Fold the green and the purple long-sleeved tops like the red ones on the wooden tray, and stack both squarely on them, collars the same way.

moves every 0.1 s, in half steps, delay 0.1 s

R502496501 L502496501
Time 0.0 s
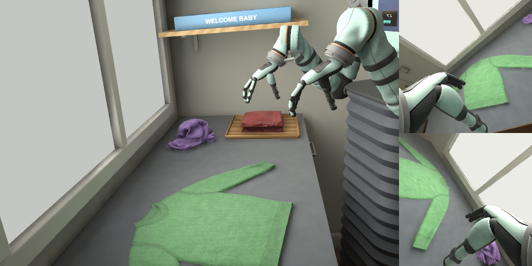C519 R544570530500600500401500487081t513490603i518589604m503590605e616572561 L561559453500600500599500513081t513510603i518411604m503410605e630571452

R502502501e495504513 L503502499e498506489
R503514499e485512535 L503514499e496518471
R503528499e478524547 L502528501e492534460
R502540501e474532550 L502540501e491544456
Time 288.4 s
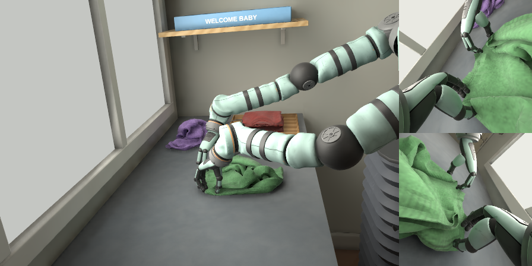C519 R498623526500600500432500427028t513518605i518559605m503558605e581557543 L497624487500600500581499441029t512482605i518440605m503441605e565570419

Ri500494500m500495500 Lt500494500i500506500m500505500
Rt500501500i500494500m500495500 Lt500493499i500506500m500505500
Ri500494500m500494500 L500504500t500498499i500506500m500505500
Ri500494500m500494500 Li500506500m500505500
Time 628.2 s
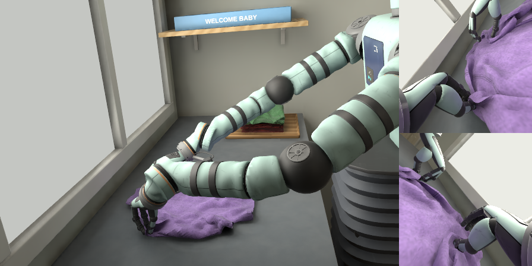C519 R459619487462591487414459470030t513518604i518561605m504561605e559564532 L456623441495600504578507437000t513474604i518462604m504463605e541567394

R509462504501500496500 L505464510
R510458508502500494500 L505460510501500503500
R514460514503500493500 L504460517503500503500
R521464519502500490500e496476539 L505464521
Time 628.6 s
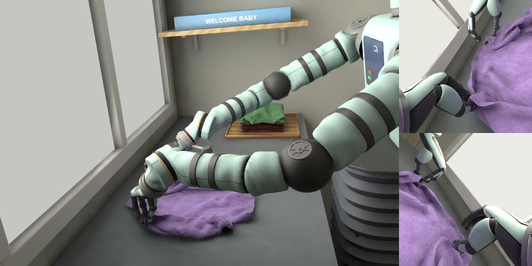C519 R461611489465593488412463470032t512517604i518561605m504561605e558562538 L456616443493600505577509437000t513473604i517462604m504463605e541565392

R532470527502500488500e500478549 L505468526504500501500
R538476534505500487500e505484553 L506470528503500503500
R540482536505500487500 L506474528
R538486536504498489500 L505480526501500503500
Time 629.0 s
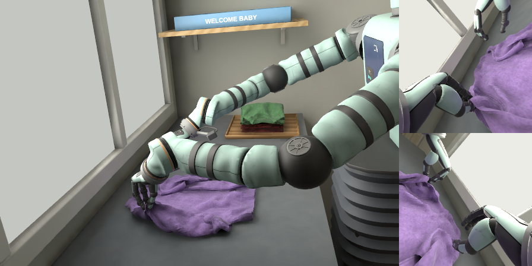C519 R467605495473596491409472469032t512517604i518561605m504561605e558558550 L457610449491599507577512438000t513473604i517461604m504463605e540563392

R536490535502496490500 L505482526503500503500
R536494535502494490500 L505484526503498503500
R537494538504494491500 L505486526503498503500
R537494538504492491500 L505488526503498503500
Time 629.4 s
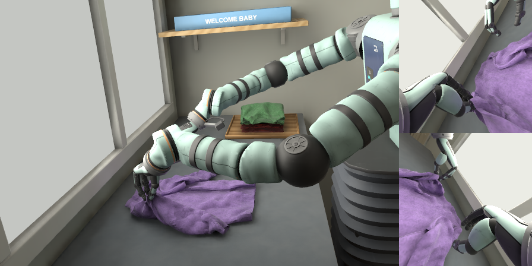C519 R475604503480598493409479465032t512517604i518561605m504561605e561556560 L457607454489599509578514438000t513473604i517461604m504463605e540563393

R536496535504490491500 L505492527503498503500
R537496533504490491500 L505494527502498505500
R536500535504490489500 L505500527504498506500
R536502535504490489500 L506504530
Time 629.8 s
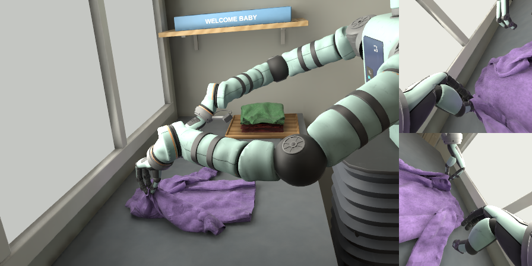C519 R483604511488599495410486458032t512517604i518561605m504561605e565553570 L457606460486598511578518440000t513473604i517461604m504463605e539564395

R537504533504488491500 L505508532504498506500
R537506533505488491500 L505512532504498506500
R537508533505490491500 L504514529504500506500
R536508529503490493500 L503514527504500506500
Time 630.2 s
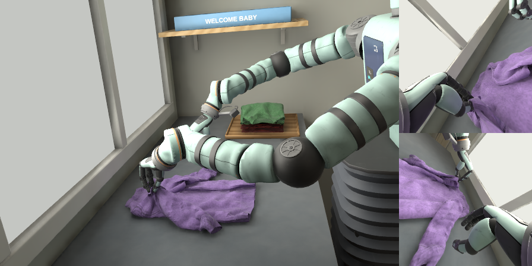C519 R491605518495600498413494450032t512517604i518561605m504561605e569551577 L458609467482597514578522441000t513473604i517461604m504463605e540567399

R538508525502492494500 L504518523506500507500
R536508524504494495500 L505520521506500507500
R532506518501494496500 L504518517504500506500
R525504512501496498500 L503514514502500505500
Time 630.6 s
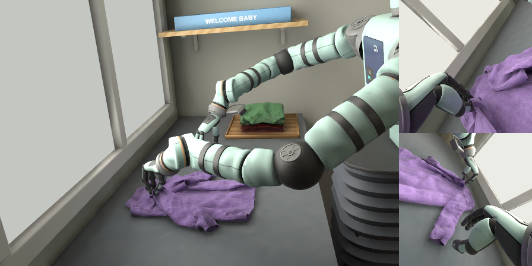C519 R498608524499600500416499445032t512517604i518561605m504561605e574550583 L458613473478596517577528442000t513473604i517461604m504463605e541570404

R518504509501498498500 L503510508
R511502506 L503504503501500503500
R506498502 L502500501
hold
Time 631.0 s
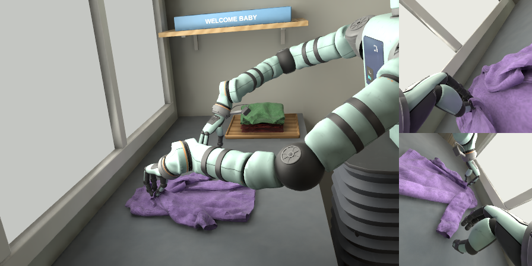C519 R501609526500600500417500444032t512517604i518561605m504561605e576550586 L458616475475595518576531443000t513473604i517461604m504463605e542572406

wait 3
R501496498
R499496497 L503496497
hold
L503496499
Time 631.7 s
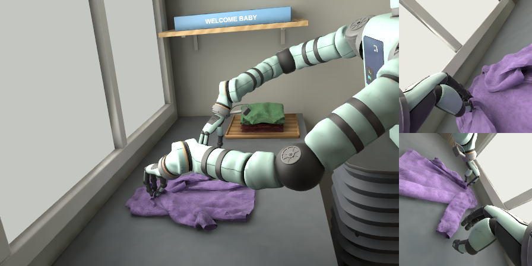C519 R501609526500600500417500444032t512517604i518561605m504561605e576550585 L458616474475595518576531443000t513473604i517461604m504463605e542572406

hold
R503498499
R501498496
R500500494 L502496501
R495504490502498501500 L503496503502500501500
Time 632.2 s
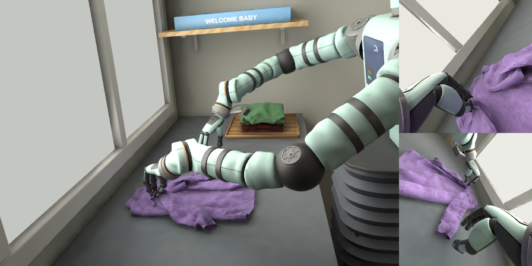C519 R501609526500600500417500444032t512517604i518561605m504561605e576550585 L458616474475595518576531443000t513473604i517461604m504463605e542572405

R493508485500496500500 L504498506
R493510480500496500500 L504498506501500503500
R492514482500496500500 L502498507
R494516483500496500500 L503500508501500503500
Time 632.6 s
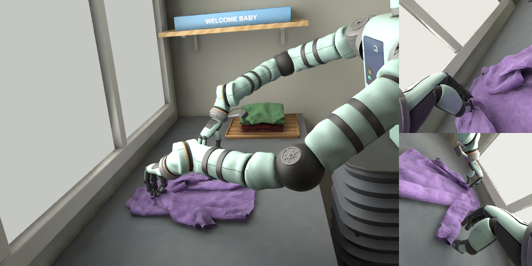C519 R499612522500600500419500442032t512517604i518561605m504561605e574551582 L458616476474595519576532443000t513473604i517461604m504463605e542573406

R495516485 L503500508
R497516486499498502500 L503500508503500503500
R498516489499496502500 L503500508
R497518492502496501500 L503500508
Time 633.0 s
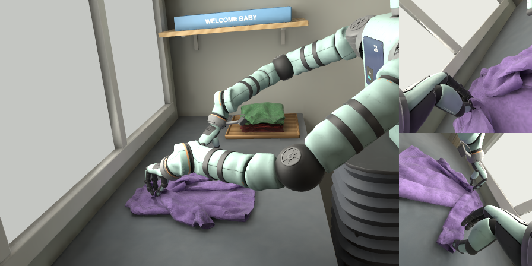C519 R497616519500600500420500440032t512517604i518561605m504561605e572554579 L458617478473594520575534443000t513473604i517461604m504463605e543574408

R498518495502496501500 L503502508501500503500
R498520493 L504504506503500503500
R500522496500498500500 L506504507503500503500
R501518498500498500500 L504504506
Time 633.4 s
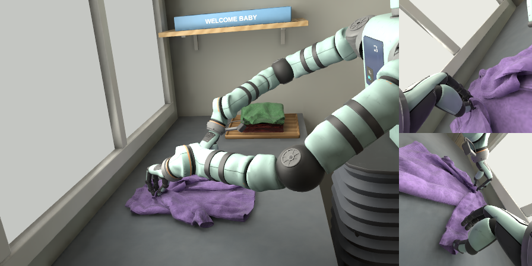C519 R496621518500600500421500438032t512517604i518561605m504561605e571557576 L458618479471593521574536444000t513473604i517461604m504463605e543575409

R503512499500498500500 L503502503
R503504499 L503498503502500501500
R503500499t500500501
hold
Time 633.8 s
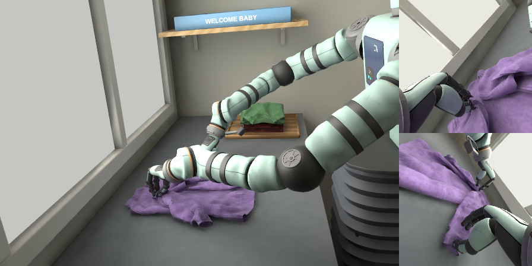C519 R496624518500600500422500437032t512517604i518561605m504561605e571559575 L458619480470593523574537444000t513473604i517461604m504463605e544575410

Rt501506500i500496500m500499500
Rt501511498i500493499m500497500
Rt502517496i500489498m500494499
Rt502519495i500488497m500493499
Rt502515495i500490497m500493498
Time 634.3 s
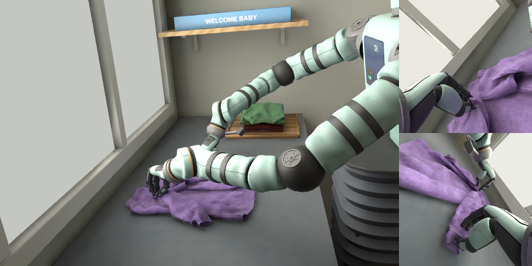C519 R496624518500600500422500437019t513525603i518556604m504558605e571559575 L458619480470593523574537444000t513473604i517461604m504463605e544575410

Rt501509497i499492498m500494499 L503496499
Rt500506498m500495499
Ri499494499m500496500
Rt501507498i500493498m500497500
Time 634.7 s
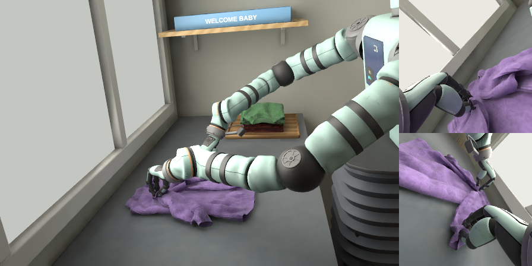C519 R496624518500600500422500437001t514536600i517548603m504551603e571559575 L458619480470593523574537444000t513473604i517461604m504463605e544575410

Rt501508498i500492498m500497500
Rt501509497i500491497m500497499
Rt501509497i500490497m500497499
Rt501510496m500497499
Ri500489496
R503498499i499489496m500497500
Rt501511496
hold
Rt501512495i499488495m500497499
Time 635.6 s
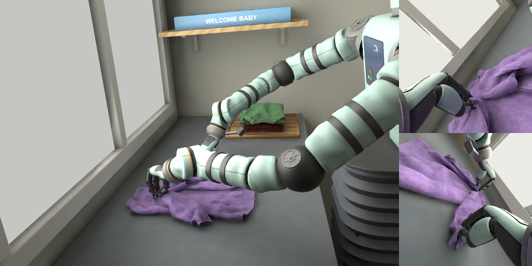C519 R496624518500600500422500437000t514536602i517548605m504546604e571559575 L458619480470593523574537444000t513473604i517461604m504463605e544575410

hold
R503494499 L502498501
R503486499m500497499e496490500 L503500503
R503480497e495486502 L504502506
R503478497 L506502507
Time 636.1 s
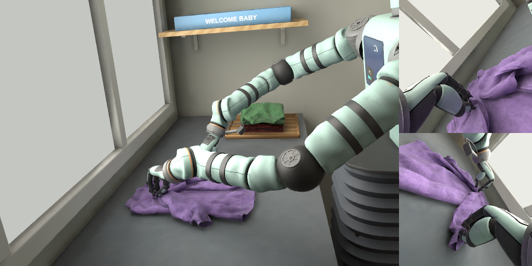C519 R496622518500600500422500437000t514537602i517548605m503545604e571558575 L458619481470593523574537444000t513473604i517461604m504463605e544575410

R503482497 L504500506
Rt501512495
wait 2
Ri500487495m500497499
hold
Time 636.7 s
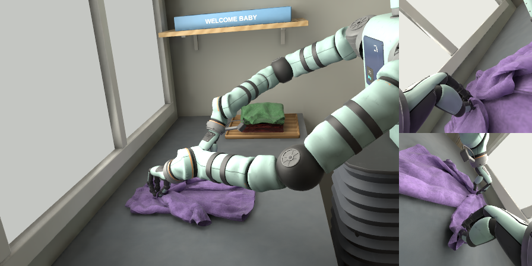C519 R497620517500600500422500437000t514537602i517548605m503545604e570556576 L458620482470593523574537444000t513473604i517461604m504463605e544576412

hold
Rm501497498 Lt502484495i499507497m500501498
Rt501513494 Lt501496498i500493500m500489500
Lt500505500i501483501m500479502
Lt500508500i501481501m500483500
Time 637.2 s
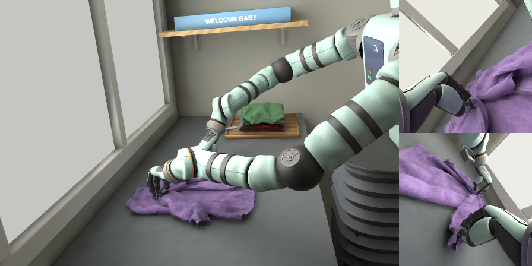C519 R497620517500600500422500437000t514536602i518547605m504545604e570556576 L458620482470593523574537444000t513472604i517460605m503460605e544576412

Lt500509501i501484500m500488499
Lt500504501i500494500m500496499
hold
hold
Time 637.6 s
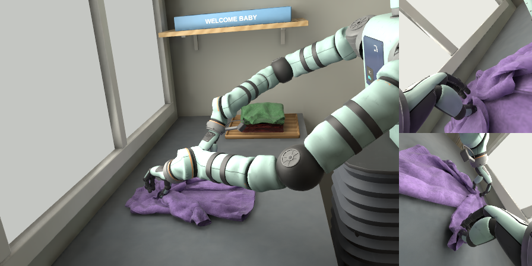C519 R497620517500600500422500437000t514536602i518547605m504545603e570556576 L458620482470593523574537444025t513479604i518442605m503442605e544576412

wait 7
R503494499 L503492499t500504500i500496500m500496500
R501488496 L503486499
R503482493500504500500 L504476500498500499500i500497500m500497500
R506478489500506500500 L505468498
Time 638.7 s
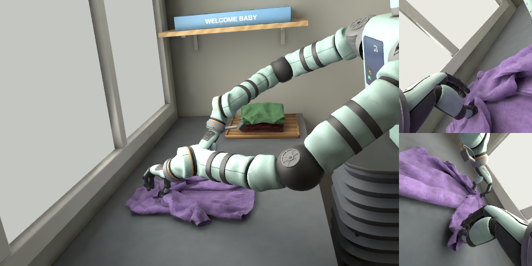C519 R497619517500600500422500438000t514536602i518547605m504545603e570556576 L458618482471593522574537444031t513482605i518439605m503439605e544575411

R508474484500508500500 L504462495497500497500
R508474479500510500500 L505460493498500495500
R509478476499512502500 L508464486496500494500e487480482
R510484474500512500500 L509468478496502494500
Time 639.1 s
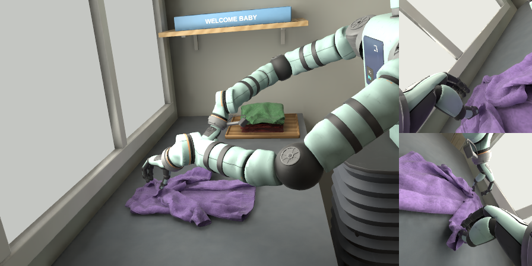C519 R498614513500600500418500443000t514536602i518547605m504545603e569554576 L459611481473594520575534443032t513483605i518438605m503438605e542573409

R513488473500512500500 L511472466496504494500
R513490471500512500500 L517476455494504493500
R513492471500512500500 L520480448493506491500
R513492471500512500500 L521482446495506492500
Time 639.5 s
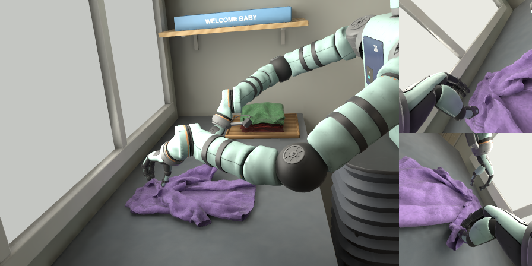C519 R500612507500600500413500451000t514536602i518547605m504545603e568555574 L462606472478596517575528440032t513483605i518438605m503438605e541570401

R513494471500512500500 L520488448495506492500
R511496472500514500500 L521492450494506493500
R508498473500514500500 L522494453494506493500
R506500474500514500500 L522496455493504491500
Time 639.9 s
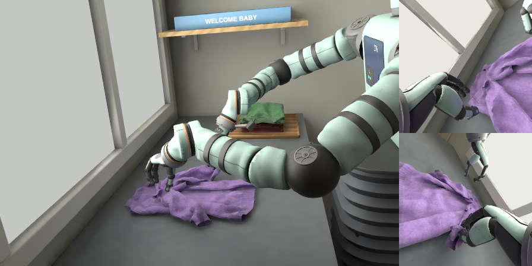C519 R502612501500600500408500461000t514536602i518547605m504545604e567557571 L466604461484598513574521436032t513483605i518438605m503438605e543567390

R506500474500514500500 L523498455493504491500
R506502474500514500500 L525498456494504493500
R506504474499514502500 L525496456494504493500
R505506476499514502500 L526498459494506493500
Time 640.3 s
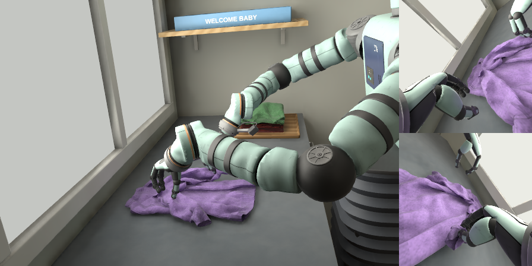C519 R503613495500600500404500471000t514536602i518547605m504545604e565560566 L471604450490599509573513433032t513483605i518438605m503438605e546564381

R503506475500514500500 L528498461494506493500
R503506475500514500500 L529498462494504493500
R504508478500514500500 L533500463494504493500
R503510482500514500500 L534500466496504494500
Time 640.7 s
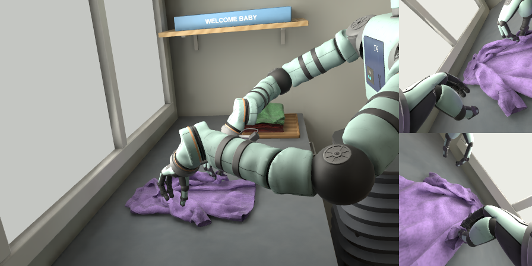C519 R503615489500600500402500482000t513536602i518547605m504545604e564563560 L477605441495600505571507429032t513483605i518438605m503438605e549561374

R503512482499512502500 L535502469495502496500
R504514484500512500500e495508474 L534504472495502496500
R502512488500510500500 L529504479495502496500
R501510492500508500500 L525504484497502497500
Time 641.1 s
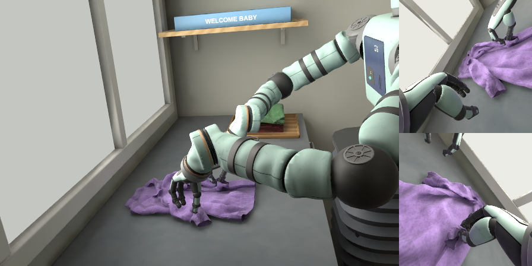C519 R503618485500600500400500491000t513536602i518547605m504545604e563566554 L485606434498600501569502428032t513483605i518438605m503438605e554559367

R502508494 L517502489499502497500
R501502496499502502500 L511500493
R502498501499502502500 L507498498498500499500
hold
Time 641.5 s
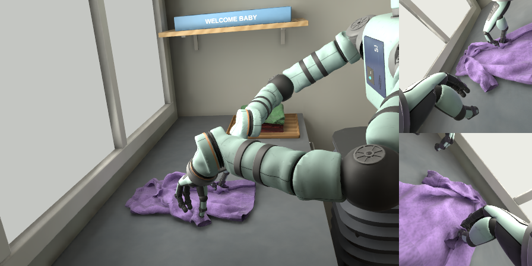C519 R503620484500600500400500494000t513536602i518547605m504545604e563567551 L488607432500600500569500427032t513483605i518438605m503438605e556558364

hold
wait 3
R503498503 L503496503
hold
hold
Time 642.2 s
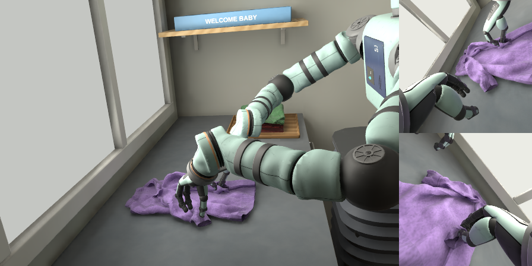C519 R503620484500600500400500495000t513536602i518547605m504545604e563567551 L488607432500600500569500427032t513483605i518438605m503438605e556558364

hold
R502496501 L501498509
L501502520
R503496499 L499506532
R503498499 L498510540
